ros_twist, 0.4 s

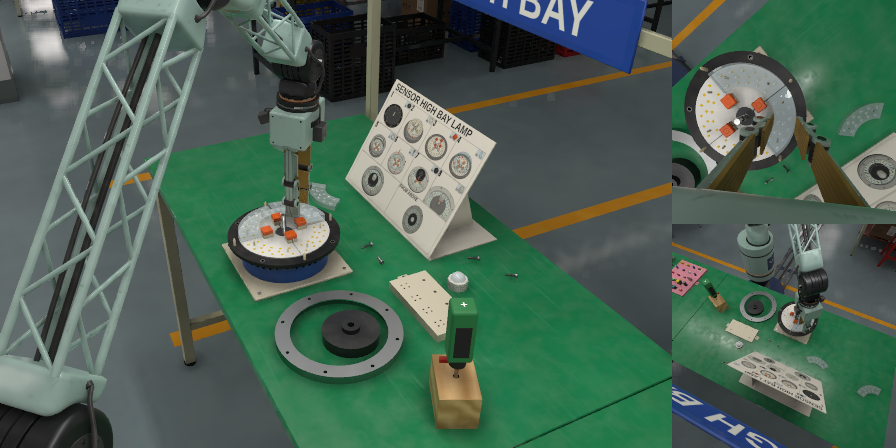R 658 -592 111, 4 3 -100, 70 -71 0, 42. Camera -592 -102 913, 76 -36 -54, -43 -90 -1

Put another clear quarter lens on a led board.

twist: {linear: {x: 0.000, y: 0.000, z: -0.017}, angular: {x: 0.00, y: 0.00, z: 0.00}}
gripper: {position: 0.037}
